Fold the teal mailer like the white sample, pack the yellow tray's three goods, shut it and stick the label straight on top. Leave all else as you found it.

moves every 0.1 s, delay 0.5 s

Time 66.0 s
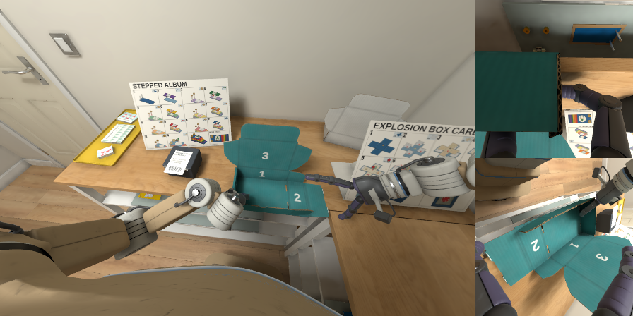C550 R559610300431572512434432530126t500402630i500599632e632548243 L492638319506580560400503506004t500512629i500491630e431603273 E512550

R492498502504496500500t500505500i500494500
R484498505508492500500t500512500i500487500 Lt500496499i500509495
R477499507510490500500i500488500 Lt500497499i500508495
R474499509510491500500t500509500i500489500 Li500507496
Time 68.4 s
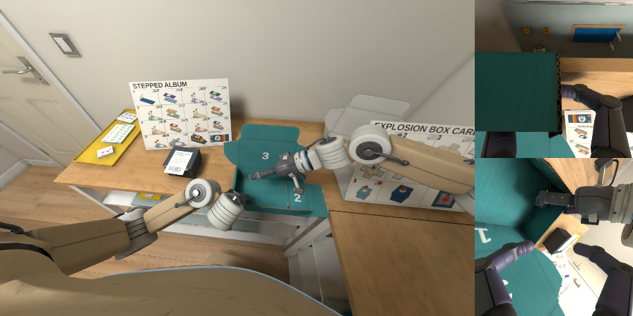C550 R508609320423563509444440443052t500465635i500534633e602555275 L493638318506580560400503506005t500512630i500490630e432603273 E512550

R479508502 Lt500496499i500509495
R484507501 Lt500495498i500510494
R491509500 Lt500496499i500509495
R497513499 Lt500497499i500508495
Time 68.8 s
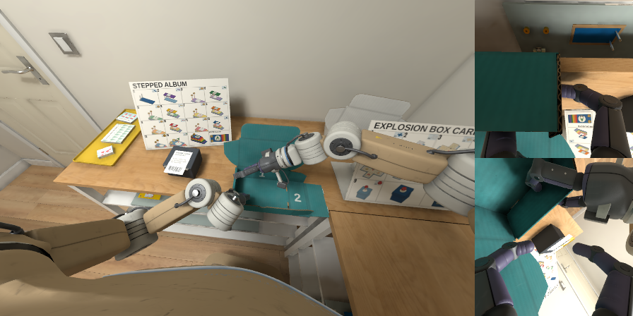C550 R496610323422562508451447431052t500465634i500534633e592554281 L493638318506580560400503506005t500512630i500490630e432603272 E512550

R501512499 Lt500498499
R502509499 L500500499t500497499
R503510498 Lt500499500i500505497
R503513497
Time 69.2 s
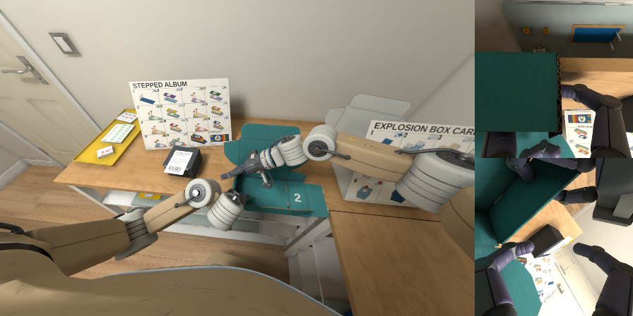C550 R487614325422562508451447431052t500465633i500534633e583557283 L493638318506580560400503506005t500512630i500490630e432603272 E512550

R503514496t500496502 Lt500498499i500506496
R503515495t500493503 Lt500497499i500507496
R502514495t500491504 Lt500498500i500505497
R501514494t500488505
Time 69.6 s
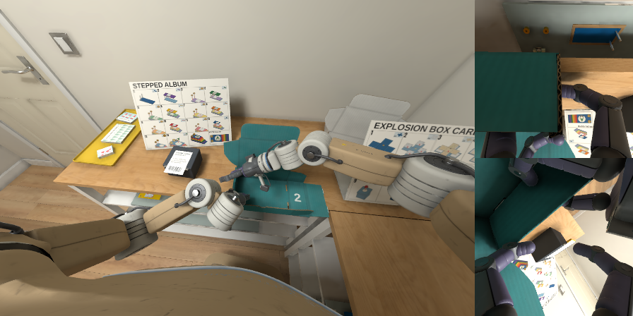C550 R486619325422561509451448430050t500468632i500534633e581560283 L493638318506580560400503506005t500512630i500490630e432603273 E512550

Rt500486506 Li500506496
Rt500485506 Lt500497499i500507496
Rt500484506 Lt500496498
R500512495t500483506 Li500508495
